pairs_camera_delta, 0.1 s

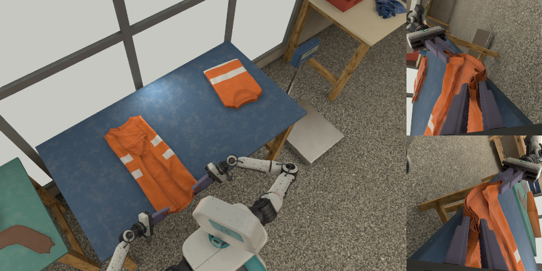R -43 294 1724, -77 63 13, -56 -57 -60, 17. L -192 400 1658, 65 -31 70, 3 92 38, 17. Base. Camera 1684, 3 -49 -87

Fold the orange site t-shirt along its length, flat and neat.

R: position x=+2 y=+1 z=+2 rotation rx=-2.6 ry=+2.4 rz=+0.2 grip=-4 | L: position x=+0 y=+3 z=+2 rotation rx=-2.0 ry=+1.0 rz=-2.2 grip=-5
